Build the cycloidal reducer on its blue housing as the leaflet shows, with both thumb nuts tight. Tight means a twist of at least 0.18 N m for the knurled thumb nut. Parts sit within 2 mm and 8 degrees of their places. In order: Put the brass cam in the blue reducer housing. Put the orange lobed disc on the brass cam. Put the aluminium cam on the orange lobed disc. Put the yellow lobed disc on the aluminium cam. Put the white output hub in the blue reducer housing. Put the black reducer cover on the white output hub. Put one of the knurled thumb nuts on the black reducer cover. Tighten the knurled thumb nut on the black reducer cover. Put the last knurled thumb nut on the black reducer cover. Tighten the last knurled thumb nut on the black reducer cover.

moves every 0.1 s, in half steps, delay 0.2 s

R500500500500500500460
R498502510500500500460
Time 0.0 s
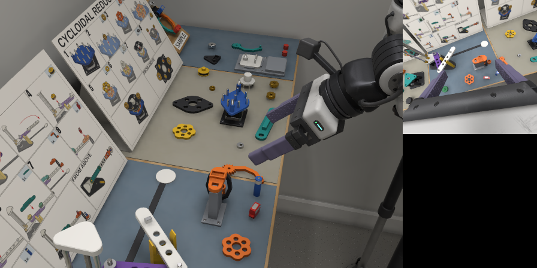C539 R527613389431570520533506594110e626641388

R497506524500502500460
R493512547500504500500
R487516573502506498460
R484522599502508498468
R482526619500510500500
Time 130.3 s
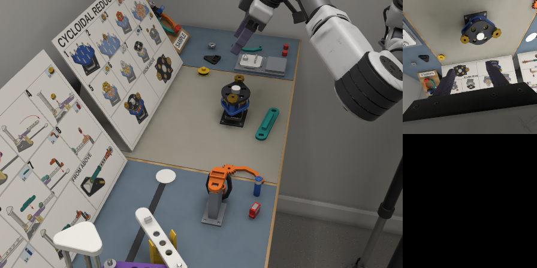C539 R523625492455589508483500401070e572596402

hold
hold
hold
hold
hold
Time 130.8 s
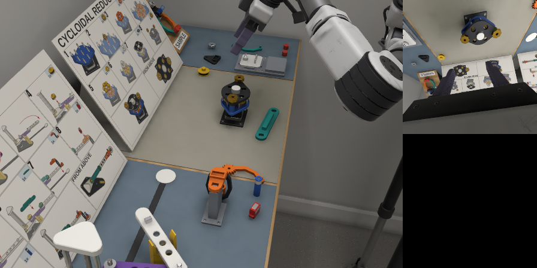C539 R523625492455589508483500401070e572596402

done
